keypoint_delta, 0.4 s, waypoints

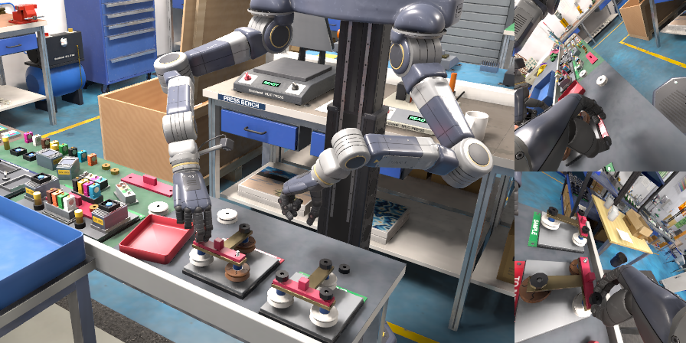R -109 639 1028, 0 100 0, 32 1 -95, 17, tips 15 30 124, 24 64 126, 7 60 125, -9 41 57, -21 41 52. L 122 636 1105, 0 100 0, 81 0 -58, 32, tips 15 -23 125, 24 -70 125, 6 -71 126, -10 -40 66, -21 -39 60. Base. Camera 746, 1 43 90, 100 -3 0

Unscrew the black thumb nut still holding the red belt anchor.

R500499501505501485495501514t502516495i498489497m499491496r499501499l500500500 L500500501504499497497499502t500500500i500499500m500499500r500500500l500500500 B500500500
